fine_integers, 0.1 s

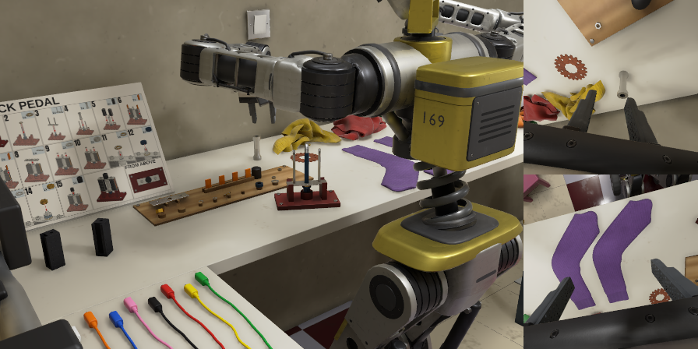R 299 -291 1052, 0 0 -100, 0 100 0, 110. L 570 -6 967, 33 -31 -89, 68 73 -1, 41. Base. Camera -619 805 1347, 78 -52 -36, -57 -82 -3
29931,-29083,105195,0,31411,-8,11000,57007,-573,96651,9833,25062,-2442,4121,0,0,0

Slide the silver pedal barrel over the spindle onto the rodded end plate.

29947,-29103,105233,3,31415,4,11000,61834,-2202,95491,8088,24542,-2345,4121,3,-4,0
